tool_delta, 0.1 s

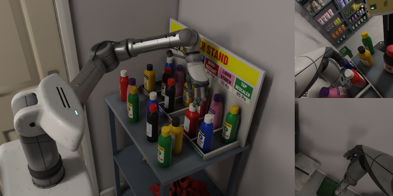R 388 391 166, 0 100 0, 89 0 45, 104, tips 9 -10 133, 25 112 135, 7 113 135, -11 113 131. L 185 634 892, 0 100 0, -31 0 95, 46, tips 13 -19 134, 26 -82 136, 7 -82 135, -11 -43 71. Base. Camera 826, 0 58 82, 100 0 0

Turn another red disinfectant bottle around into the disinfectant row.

R500500500500500500500 L500500500500500500501t501500500i500500499m500500500r500500500 B500500500
